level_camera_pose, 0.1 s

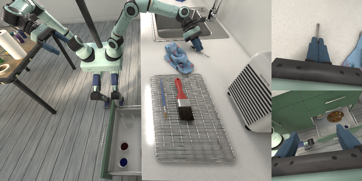R -419 361 596, 74 66 -12, -16 0 -99, 94. L 351 475 659, 45 63 -63, -81 0 -59, 4. Camera 1222, -6 79 61, 100 7 0
R395590399574566488484500401094 L588619415545563437419500441004

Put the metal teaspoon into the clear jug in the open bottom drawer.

L587617415545563437419500441005
